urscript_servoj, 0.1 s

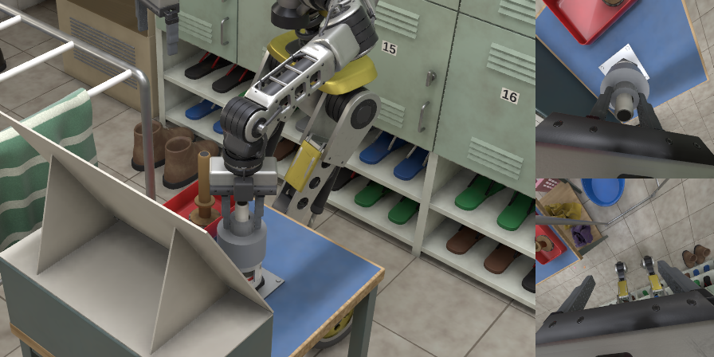R joints 106 10 -85 88 -74 98 -100, 402 24 247, 0 0 -100, 0 -100 0, 110. L joints -66 132 40 46 124 -80 -136, 521 514 150, 0 1 -100, -84 55 0, 42. Torso joints 374. Camera 1201 1475 1147, -48 -63 -61, -81 58 4
servoj([1.8497, 0.1680, -1.4870, 1.5356, -1.2977, 1.7074, -1.7436]) # right
rq_move(0) # right
servoj([-1.1523, 2.3014, 0.6955, 0.8018, 2.1557, -1.3921, -2.3659]) # left
rq_move(158) # left
set_torso([0.374])

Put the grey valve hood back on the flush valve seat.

servoj([1.8486, 0.1660, -1.4882, 1.5304, -1.2985, 1.7074, -1.7469]) # right
servoj([-1.1721, 2.3117, 0.6995, 0.7808, 2.1689, -1.3943, -2.7240]) # left
rq_move(180) # left
